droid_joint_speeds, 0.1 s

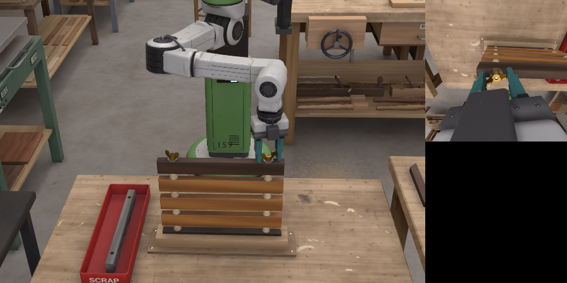R joints 31 96 -89 109 96 -89 66, 832 144 1068, 0 0 -100, 22 -98 0, 47. Torso joints 453. Base. Camera 2205 86 1967, -85 -6 -53, -6 100 -2

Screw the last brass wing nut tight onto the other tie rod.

[0.01, -0.12, 0.07, 0.01, -0.09, -0.10, -1.91, 0.50, 0.004, 0.000, 0.000, 0.00]
